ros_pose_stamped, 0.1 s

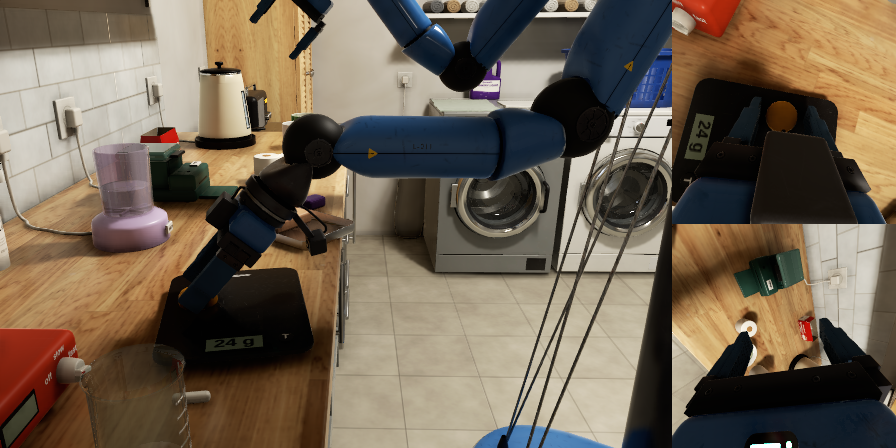R 667 -236 320, 67 -2 -74, 74 -9 67, 94. L 699 341 39, 66 14 -74, 21 -98 0, 62. Camera 504 965 338, 4 -94 -33, -100 -4 -1
right_pose: {position: {x: 0.6673, y: -0.2357, z: 0.3196}, orientation: {x: 0.692, y: 0.626, z: 0.258, w: 0.251}}
right_gripper: {position: 0.0940}
left_pose: {position: {x: 0.6989, y: 0.3412, z: 0.0394}, orientation: {x: -0.928, y: -0.097, z: -0.357, w: 0.036}}
left_gripper: {position: 0.0622}

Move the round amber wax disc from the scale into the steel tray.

right_pose: {position: {x: 0.6674, y: -0.2356, z: 0.3196}, orientation: {x: 0.692, y: 0.626, z: 0.257, w: 0.251}}
left_pose: {position: {x: 0.6989, y: 0.3412, z: 0.0391}, orientation: {x: -0.929, y: -0.093, z: -0.357, w: 0.034}}
left_gripper: {position: 0.0222}
